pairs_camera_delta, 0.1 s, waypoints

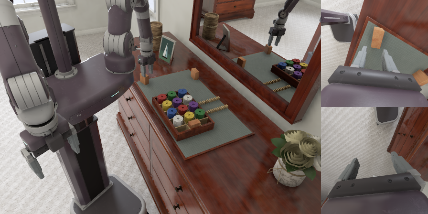R -267 137 623, -2 76 65, 65 -49 58, 94. L -80 -203 1426, -2 76 65, 75 -42 51, 44. Base. Camera 877, 2 -76 -65

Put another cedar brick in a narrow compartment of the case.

R: position x=+0 y=+1 z=-1 | L: position x=+0 y=+12 z=+12 rotation rx=+0.3 ry=-0.7 rz=-0.2 | base forward=+0 left=+0 turn_left=-0.1
